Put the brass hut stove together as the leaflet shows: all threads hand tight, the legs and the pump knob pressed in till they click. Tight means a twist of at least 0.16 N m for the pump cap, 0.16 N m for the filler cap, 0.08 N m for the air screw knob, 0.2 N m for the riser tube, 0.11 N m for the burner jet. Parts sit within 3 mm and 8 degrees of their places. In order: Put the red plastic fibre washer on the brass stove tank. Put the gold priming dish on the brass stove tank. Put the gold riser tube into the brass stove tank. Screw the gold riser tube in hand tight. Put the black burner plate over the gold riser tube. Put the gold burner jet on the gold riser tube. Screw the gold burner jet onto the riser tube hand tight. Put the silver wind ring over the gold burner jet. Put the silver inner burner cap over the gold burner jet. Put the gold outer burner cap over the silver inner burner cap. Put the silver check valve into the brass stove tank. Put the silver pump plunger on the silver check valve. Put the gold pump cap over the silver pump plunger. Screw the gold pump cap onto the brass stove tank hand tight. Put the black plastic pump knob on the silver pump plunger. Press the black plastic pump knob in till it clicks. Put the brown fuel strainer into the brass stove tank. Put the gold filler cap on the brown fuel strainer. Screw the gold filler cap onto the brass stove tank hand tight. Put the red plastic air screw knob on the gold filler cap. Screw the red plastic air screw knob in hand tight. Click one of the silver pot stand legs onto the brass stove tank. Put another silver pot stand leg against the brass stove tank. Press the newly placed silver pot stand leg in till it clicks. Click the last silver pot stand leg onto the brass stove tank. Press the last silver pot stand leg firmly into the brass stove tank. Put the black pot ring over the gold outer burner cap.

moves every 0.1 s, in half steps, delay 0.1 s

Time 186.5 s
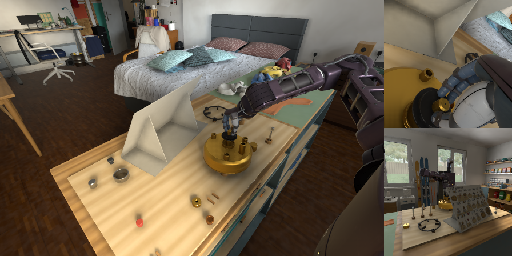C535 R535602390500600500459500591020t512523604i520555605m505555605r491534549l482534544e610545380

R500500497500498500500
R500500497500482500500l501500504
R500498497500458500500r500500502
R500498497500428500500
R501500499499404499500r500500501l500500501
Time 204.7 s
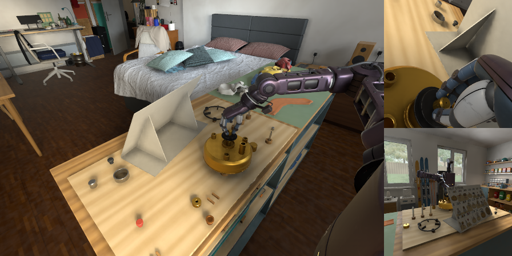C535 R535602390500600500400500507010t513527605i520550606m505551606r492534555l482533550e622550377

Rt502522491i498490496m499490495l501500498
R497498497500508500500t502520492l501500498
R497498497500526500500t502520492m499490496r499500498l501500498e503490497
R497498497500546500500r499500498l500500498
R499498499500566500500i499490497r500500498l500500498e503504500
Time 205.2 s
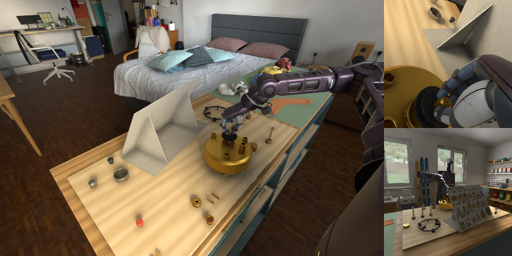C535 R535602390500600500401500515007t512530604i519549605m504549604r492534552l483533547e623549377

R499498499500572500500i499491497r500500498l500500498
R497498500501568501500r500500498
R497498500501550501500t506520492r500501498l500501498
R499498501500524500500t507522491m501490495
Rt508525488i497491496m500488493r500501499
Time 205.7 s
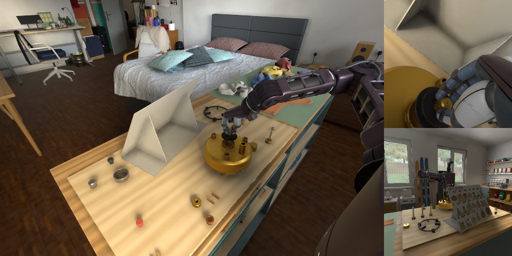C535 R535602390500600500424499565006t509530604i520548604m504549605r492534549l482533544e620549378

Rt509527487i497490496m500487493r500501499l500501499
Rt510528486i497489495
Rt512528486m500486493
Rt514528485i498491496
Rt515528485
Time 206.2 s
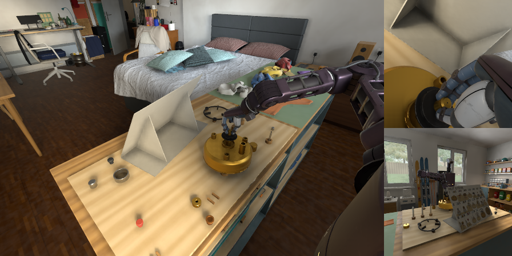C535 R535602390500600500426500567006t510530604i520548604m505550605r492535547l482534543e619549378

hold
Rt512527486i497489496
Ri497488495m499487493
Ri498489496
hold
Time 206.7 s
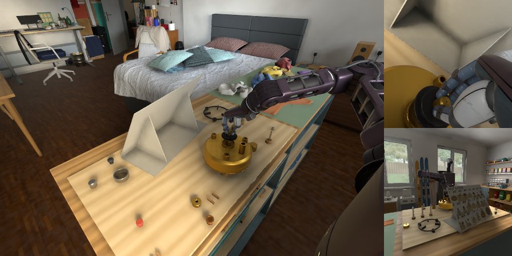C535 R535602390500600500426500567006t514530604i520550605m505549605r492535547l482534543e620549378

hold
R496498499t507527486m501492495
Rt507526486m501493496
Ri496488495m500494496
Rt508526486
Ri496487495m500494497
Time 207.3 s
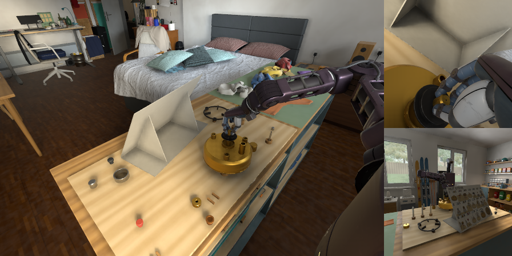C535 R535602390500600500426500567003t515532603i522550605m503544603r492535547l482534543e620549378

R494498500500508500500t509525487m501495498
R494498500500516500500
R494498500500520500500
R496498501500520500500
R496498501499516499500
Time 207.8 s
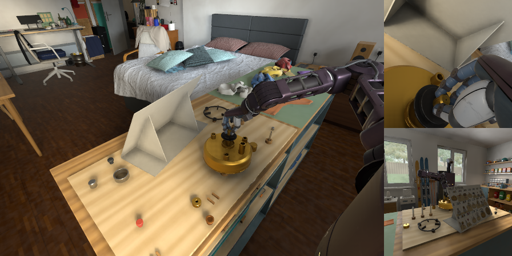C535 R535602390500600500434499575002t515532603i522551605m503543602r492535547l482534543e618548378

Rt507525487
hold
Rt508525487
Rt510525487
R494500500500510500500
R496500501500522500500t511524487
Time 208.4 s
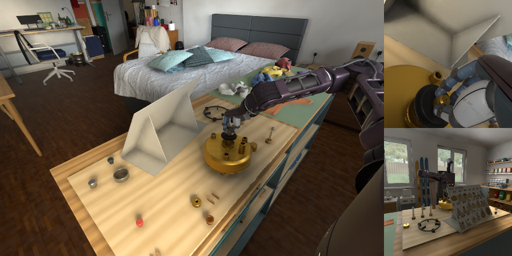C535 R535602390500600500437500578002t514532603i522551605m503543603r492535547l482534543e617548379

R496498501500530500500m501495497
R493498501500530500500t506524487e473484504
R494498500500522500500t492516492
R497498494500510500500t493510494
Rt495510494i498489496
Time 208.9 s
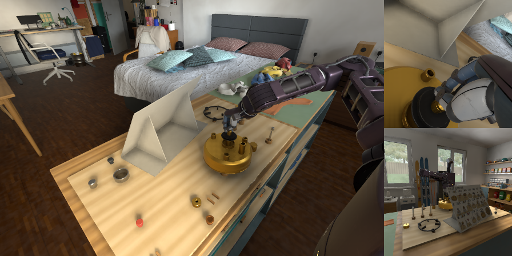C535 R535602391500600500456499590000t526547596i520549605m504541602r492535547l482534543e612546380

Rt496509494m500498499
Rt494504499i498493498m500504503
Rt489475508i498506500m500508501
Rt490476508i498506500m501507500
Rt484477507i498506500
Rt480478504i499508501m502507500
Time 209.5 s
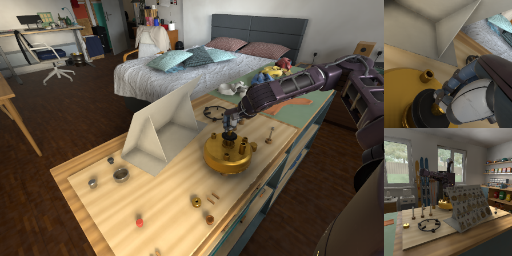C535 R534602391499600501457499590000t523541599i518553605m504547603r492535547l482534543e611545380

Rt479478501i500508500m500509501
Rt481478501m500510502
Rt485480500m499510502
Rt492484500
Rt498486501i500501500m500503501
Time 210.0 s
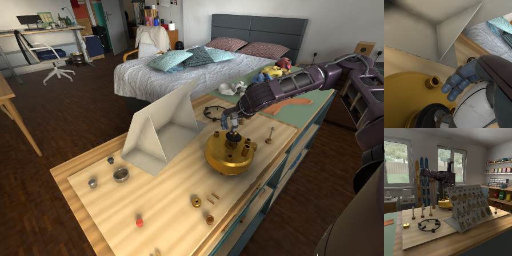C535 R533601390499600501457499590025t511523601i518562605m505559604r492535547l482534543e611545380

Rt502481503
R508506497t505479503
Rt505481501
Rt502498501
Rt499511501m499501500
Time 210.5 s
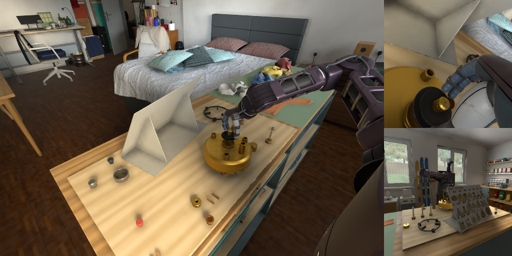C535 R535602390499600500457499590050t517500604i518563605m505562605r492535547l482534543e612546380

R497500497t497515501
R496502496t498512500m499501500
hold
hold
hold
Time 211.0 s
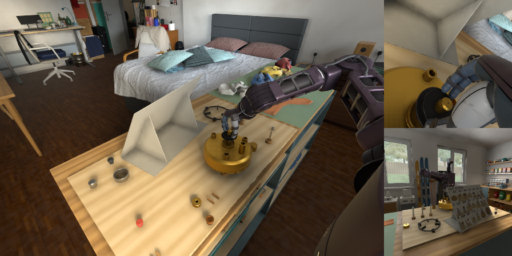C535 R534602390500600500457500590037t515514605i518563605m504563605r492535547l482534543e611545380

Rt498493500i502508500m501508500r500499508l501498507
Rt498484500i502517500m501518500
Rm501516500l500499505
Rl500500502
hold
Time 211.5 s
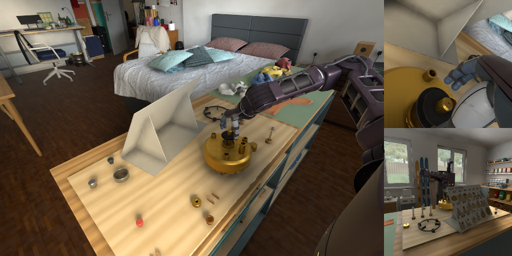C535 R534602390500600500457500590066t513500605i520579605m505579605r492534555l482532549e611545380

hold
R499494499
R499478499
R500462497
R500458497e504476493
R499462496e504472493
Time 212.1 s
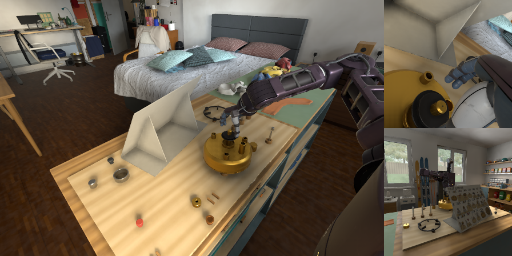C535 R534598390500600500457500590069t513498605i520580605m505581605r492534555l482532550e611544379

R499476496e500480494
hold
hold
hold
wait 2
R503498500
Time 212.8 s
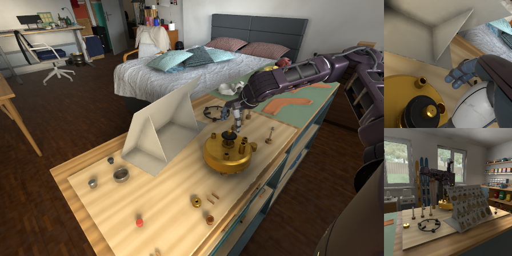C535 R534593390500600500457500590069t513498605i520580605m505581605r492534555l482532550e612540378

hold
hold
hold
B500501501
B501508505
B502519511
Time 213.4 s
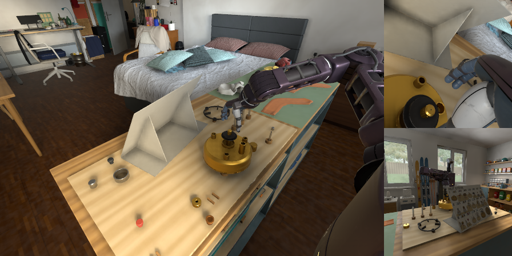C535 R535593390500600500457500590069t513498605i520580605m505581605r492534555l482532550e612540378

B504532519
B505544527
B506553532
B506560536
B506563538
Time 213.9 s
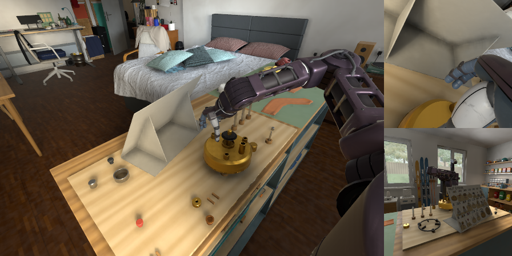C535 R510593374500600500450500586069t513498605i520580605m505581605r492534555l482532550e588540369

B506564539
B506562537
B506557534
B505550530
B504540525
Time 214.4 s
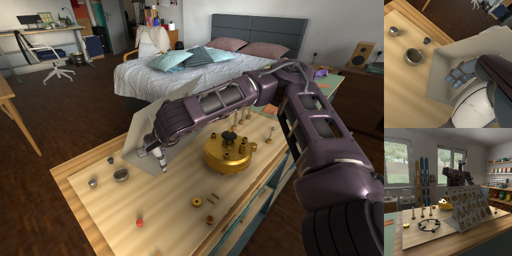C535 R471593342500600500438500579069t513498605i520580605m505581605r492534555l482532550e550540347

B503528518
B502515509
hold
hold
hold
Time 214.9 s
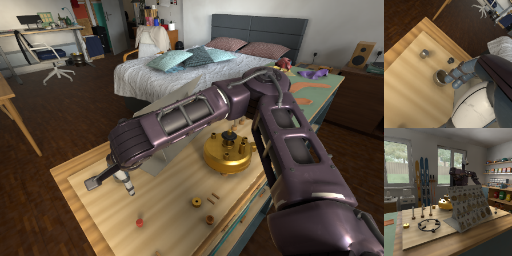C535 R457593327500600500434500575069t513498605i520580605m505581605r492534555l482532550e535540337

hold
hold
hold
hold
hold
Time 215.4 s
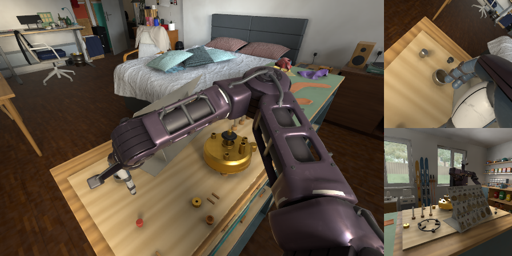C535 R457593328500600500434500575069t513498605i520580605m505581605r492534555l482532550e535540337

R488494516500502500500
R475492537500506500500
R457504566500508500500
R444522587500510500500
R439538599500512500500e446514498
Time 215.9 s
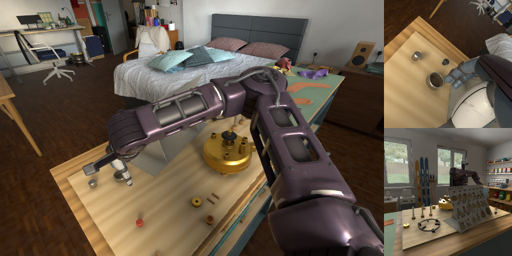C535 R453593336500600500437500577069t513498605i520580605m505581605r492534555l482532550e532540337

R438552602500514500500e440514495
R440566596503514501500
R447580588503512501500
R458592568503508501500
R470598549502506503500
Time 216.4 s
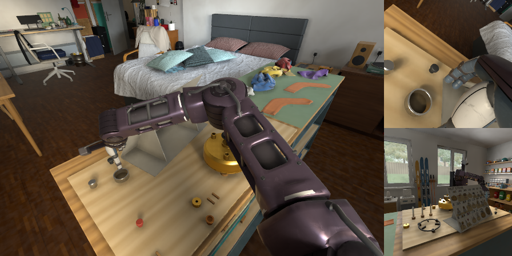C535 R437608362501600499446502584069t513498605i520580605m505581605r492534555l482532550e515547336

R483584526502504503500
R495562507
R499532498
hold
hold
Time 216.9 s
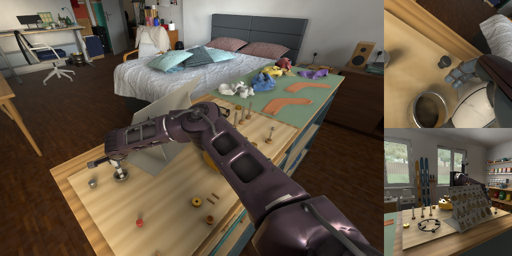C535 R433627369500600499448501586069t513498605i520580605m505581605r492534555l482532550e507558334

hold
R502516499e494502497
R503532501
R500536500
R502534499
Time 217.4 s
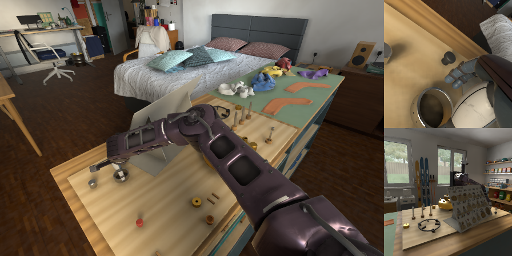C535 R433632369500600500448500586069t513498605i520580605m505581605r492534555l482532550e506559334

R501520497
hold
R501498497
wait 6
Rt500504500i500495500m500495500
hold
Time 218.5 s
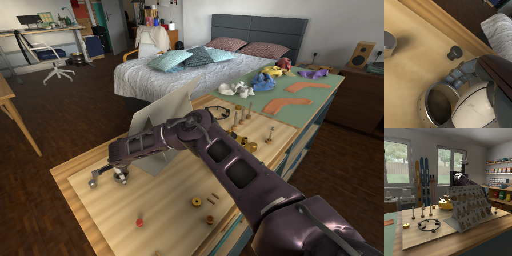C535 R433636370500600500448500586069t513498605i520580605m505581605r492534555l482532550e505562333

Ri500495500m500495500
Rt500503500i500495500m500495500
Rt500503500i500494500m500495500
Rt500503500i500495500m500495500
Rt500503500i500495500m500495500
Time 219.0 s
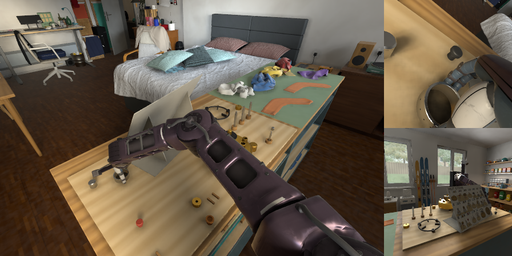C535 R433636370500600500448500586056t513504605i520572605m505573605r492534555l482532550e505562333

Rt500503500i500499500m500495500
Rt500498500m500495500
Rt500503500i500498500m500499500
Rt500510500i500495500m500497499r500500498l500501499
Rt500517499i499492500m500495499l500500498
R502484496m500494499r500500497l501500498
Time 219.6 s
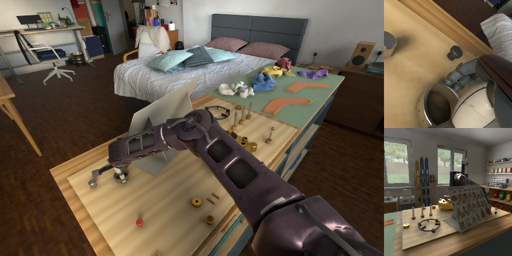C535 R433636370500600500448500586051t513505605i520569605m505569605r492534554l482533549e505562333

R502462496t501516499i499492499m500493499l501500498
R512436489i499491499m500492499r500500498l501500498
R525414472500496500500r500500498l500500498
R548406454500492500500r500500498l500500498e571440519
R568414438500490500500
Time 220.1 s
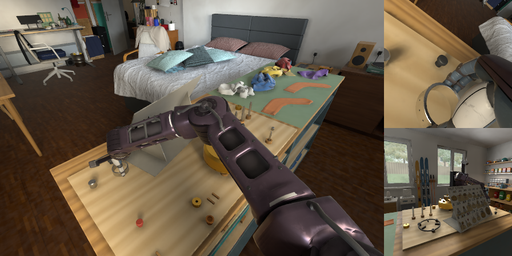C535 R435624367500600500447500585049t513506605i520568605m505568605r492534551l483533546e511555336

R585426431499488498500r500500498l500500498
R594434430499486498500
R599442435499484498500
R603448439499482498500r499501498l500501499
R610452447499480498500
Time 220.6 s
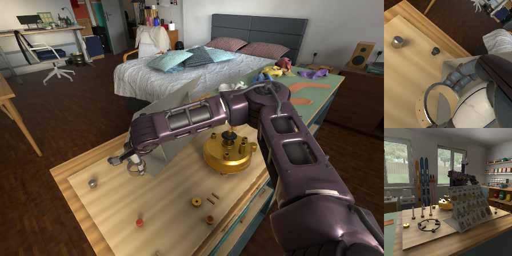C535 R460603349499600501437499577049t513506605i520568605m505568605r492534549l482533544e539548339

R616454457499478498500
R621458470498476497500
R623464485498474497500
R624468503498472497500
R622472525499472498500e597556428
